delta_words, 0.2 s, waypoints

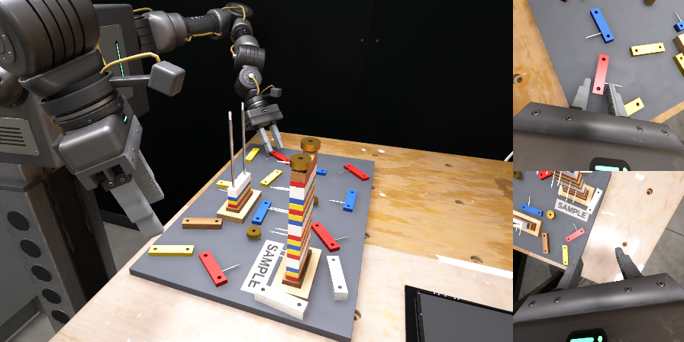R -124 218 313, 29 95 7, 24 0 -97, 60. L 49 396 876, 36 78 -51, -82 0 -58, 29. Base. Camera 436, 0 48 88, 100 1 0

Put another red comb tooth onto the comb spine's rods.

R right 0 L down 7 cw 1 close 20 B500500500
